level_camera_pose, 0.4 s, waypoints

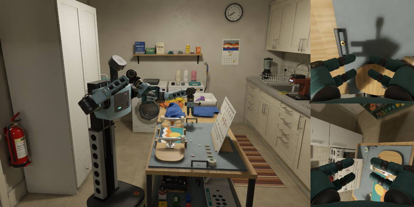R 4 346 1322, 70 61 -37, -67 74 -5, 30, tips 19 -23 109, 19 23 109, -19 23 109, -19 -23 109. L 299 643 1916, -1 99 -11, -10 -11 -99, 24, tips 19 20 109, 19 -20 109, -19 -20 109, -19 20 109. Base. Camera 738, 0 26 96, 100 1 0
R501586580570561463433574495030t500500500i500500500m500500500r500500500 L575661729499599489490489401024t500500500i500500500m500500500r500500500 B500500500

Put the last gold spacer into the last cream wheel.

Rm500500501 L576668728499599490491490401024
